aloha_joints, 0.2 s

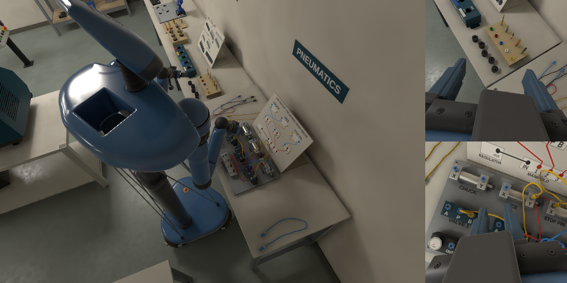R joints -16 -14 134 -17 -89 10, 435 -183 985, 56 -15 -82, -3 -99 16, 26. L joints 20 5 140 0 -95 0, 504 371 1137, 72 26 -64, 34 -94 0, 94. Torso joints 736. Base. Camera -265 -687 2134, 39 43 -82, 63 -77 -10
[0.351, 0.086, 2.447, 0.000, -1.657, -0.001, 1.00, -0.278, -0.245, 2.347, -0.302, -1.558, 0.178, 0.28, 0.736, 0.000, 0.000, 0.000]

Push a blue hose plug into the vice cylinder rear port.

[0.351, 0.085, 2.449, -0.001, -1.658, 0.000, 1.00, -0.136, -0.160, 2.326, -0.353, -1.675, 0.040, 0.28, 0.736, 0.000, 0.000, 0.000]
